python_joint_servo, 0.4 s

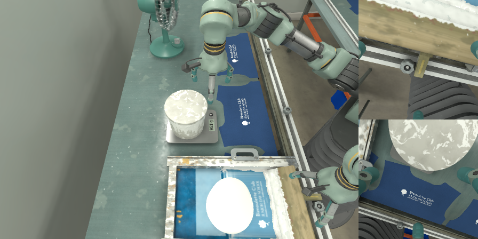R joints 142 59 -120 69 -132 148 -94, 443 -517 249, 1 0 -100, -76 -65 -1, 113, tips 0 -64 147, 56 32 147, -56 32 147. L joints 105 3 -87 88 -113 116 -43, 447 -69 102, 0 0 -100, 0 -100 0, 142, tips 0 82 147, 71 -41 147, -71 -41 147. Torso joints 268. Camera 830 -204 775, -34 -45 -82, -73 68 -7
right.servo_j([2.475, 1.028, -2.099, 1.205, -2.310, 2.582, -1.635])
right.gripper.move(0.113)
right.move_thumb(0.000, -0.064, 0.147)
right.move_index(0.056, 0.032, 0.147)
right.move_middle(-0.056, 0.032, 0.147)
left.servo_j([1.840, 0.054, -1.518, 1.531, -1.978, 2.019, -0.748])
left.gripper.move(0.142)
left.move_thumb(0.000, 0.082, 0.147)
left.move_index(0.071, -0.041, 0.147)
left.move_middle(-0.071, -0.041, 0.147)
torso.move(0.268)

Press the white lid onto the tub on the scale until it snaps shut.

right.servo_j([2.534, 1.043, -2.128, 1.276, -2.304, 2.619, -1.609])
right.move_thumb(0.000, -0.065, 0.147)
left.servo_j([1.839, 0.053, -1.519, 1.530, -1.979, 2.018, -0.748])
